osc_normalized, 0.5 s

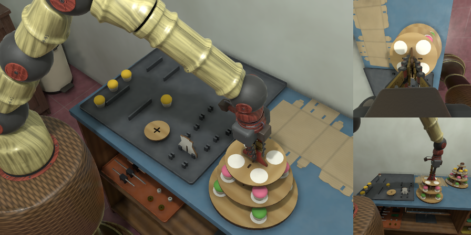R 445 -501 1010, 22 1 -98, -98 -2 -22, 4. Base. Camera -144 -846 1899, 45 50 -74, 68 -73 -7

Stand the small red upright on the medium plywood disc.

[0.076, -0.006, -0.011, -0.003, 0.299, -0.012, 1.00, 0.000, 0.000, 0.000]
